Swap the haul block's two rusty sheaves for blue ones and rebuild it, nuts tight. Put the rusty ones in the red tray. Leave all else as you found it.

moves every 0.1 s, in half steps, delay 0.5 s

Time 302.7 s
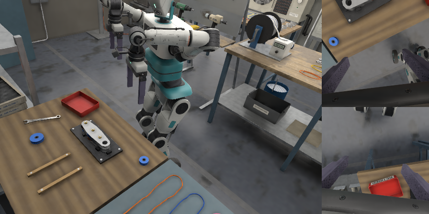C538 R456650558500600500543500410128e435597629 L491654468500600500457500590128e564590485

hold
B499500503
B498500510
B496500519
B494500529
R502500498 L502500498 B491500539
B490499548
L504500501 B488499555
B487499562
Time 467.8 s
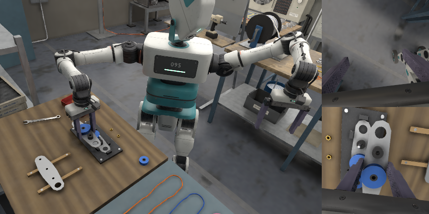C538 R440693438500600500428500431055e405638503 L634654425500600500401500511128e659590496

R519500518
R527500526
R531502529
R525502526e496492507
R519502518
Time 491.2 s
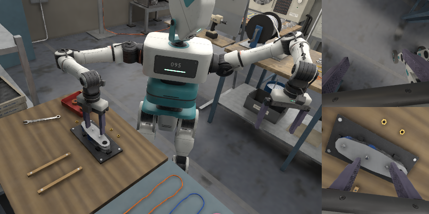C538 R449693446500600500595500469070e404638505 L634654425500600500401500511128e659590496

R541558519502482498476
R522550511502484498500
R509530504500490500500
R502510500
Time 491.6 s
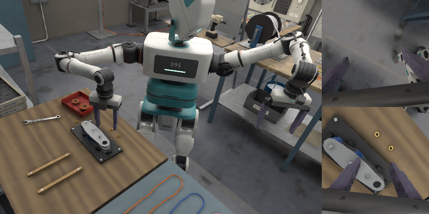C538 R467695454499600499599500487047e407640498 L634654425500600500401500511128e659590496

hold
hold
R500516500
R500530500
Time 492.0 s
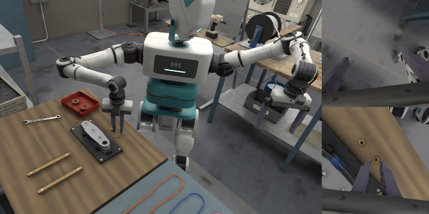C538 R473705457500600500600500498023e409644495 L634654425500600500401500511128e659590496

R500530500500498500500
R500522500500498500477
R500514502
hold
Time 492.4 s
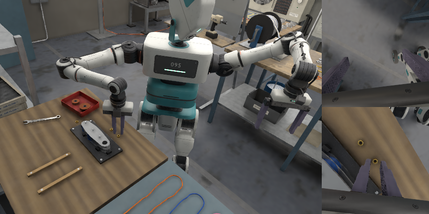C538 R473708457499600500600501499023e409644496 L634654425500600500401500511128e659590496

hold
hold
hold
hold
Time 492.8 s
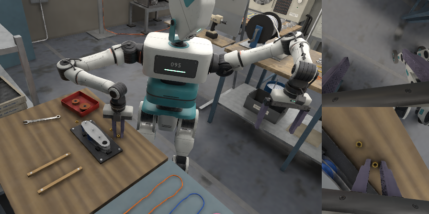C538 R473712457499600500600501500023e409646496 L634654425500600500401500511128e659590496

hold
R500492500
R498482498500498500500
R490462488500486500500
R480442477500472500500
R471428465500466500500
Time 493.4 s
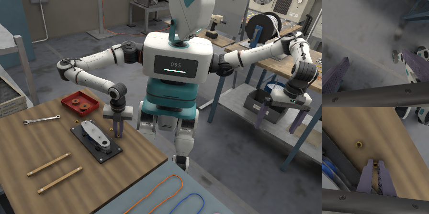C538 R473712457500600500600500500012e409646496 L634654425500600500401500511128e659590496

R461428453500464500500
R449446440500464500500
R443468433500466500500
R453494443500466502500
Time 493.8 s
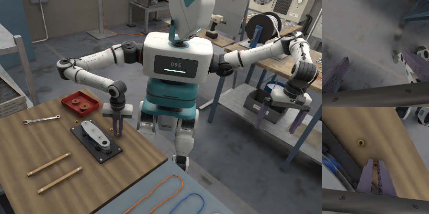C538 R471703454500600500599500510012e409643496 L634654425500600500401500511128e659590496

R468510460498466502500
R485512483498478502500
R495504495
hold
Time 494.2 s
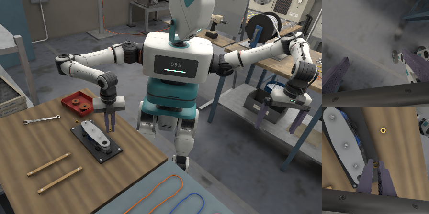C538 R460691442501600501593499536012e409639495 L634654425500600500401500511128e659590496

hold
hold
hold
R496504511
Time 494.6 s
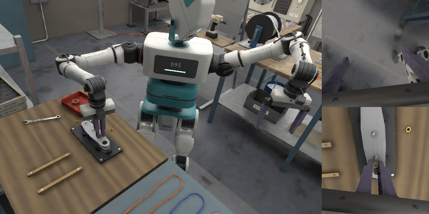C538 R456693437500600500586500551012e409639494 L634654425500600500401500511128e659590496

R490508520
R491512514
R497514505
R500514500
R500512500
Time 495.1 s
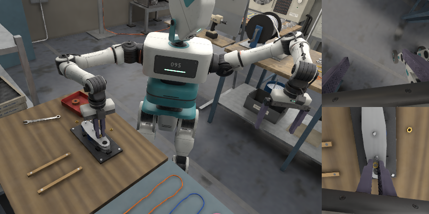C538 R455693438500600500586500551012e408639495 L634654425500600500401500511128e659590496

hold
hold
R500504500500504500500
R500504500500516500500
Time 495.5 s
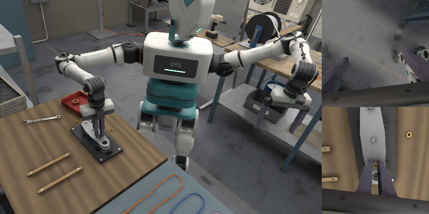C538 R454696440500600500586500551012e407640498 L634654425500600500401500511128e659590496

R500504500500552500500e500496500
R500504500500590500500
R500504500500608500500
R500504500500610498500
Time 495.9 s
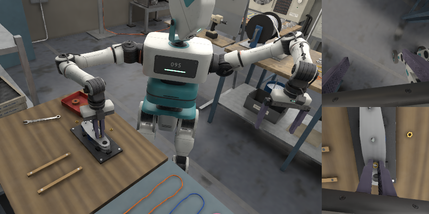C538 R454697440500600500587500548012e407640498 L634654425500600500401500511128e659590496

R498504500500610498500
R498504500500612500500
R498504500500612500500e500494498
R498504500500612498500
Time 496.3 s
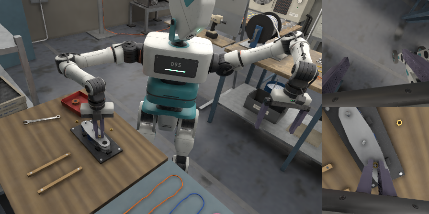C538 R454697440500600500599500485012e407640497 L634654425500600500401500511128e659590496

R498504500500612498500
R498504500500612500500
R498504500500612500500
R498504500500610500500
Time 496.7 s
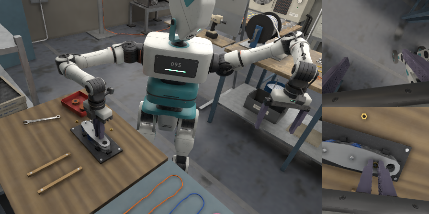C538 R454697440500600500564500423012e407640497 L635654425500600500401500511128e659590496

R498504500500610500500
R498504500500612500500
R498504502500612500500
R498504502500612498500e500496502
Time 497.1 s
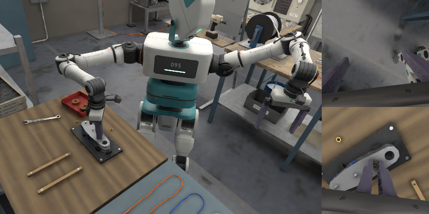C538 R454697440500600500475500403012e407640497 L634654425500600500401500511128e658590496

R498504502500612498500
R500504502500612500500
R500504502500610500500
R500504502500610500500
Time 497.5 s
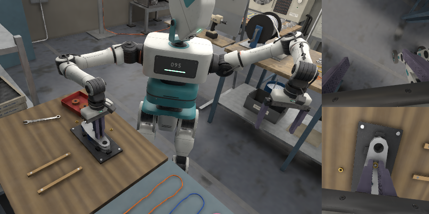C538 R454697440500600500412500453012e408641497 L635654425500600500401500511128e658590496

R500504502502612500500
R500504502502612498500
R500504500500610498500
R500504500500610500500e497496503
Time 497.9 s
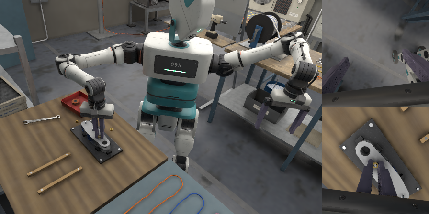C538 R454697440500600499403500524012e407641498 L634654425500600500401500511128e658590496

R500504500500612500500
R500504500500612498500
R500504500500610498500
R500504500500602500510
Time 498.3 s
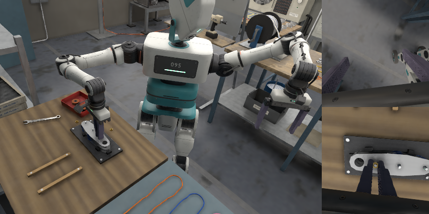C538 R454697440500600500462500593012e408642497 L634654425500600500401500511128e659590496

R500504500500564500507
R500504500500524500500
hold
hold
